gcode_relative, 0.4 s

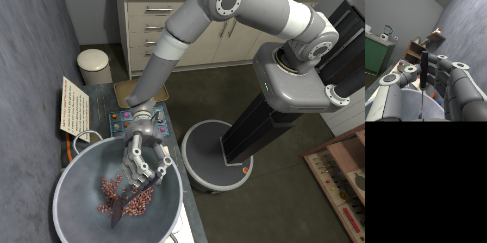R 594 379 421, -6 98 19, 91 -2 42, 9, tips 0 -22 175, 30 11 177, 0 11 178, -30 10 177. Base. Camera 615 505 950, -21 -47 -86, -98 11 18

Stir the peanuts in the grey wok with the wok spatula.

G91 G1 X-27.1 Y-0.1 Z25.9 A-3.1 B7.5 C1.0 S0.0
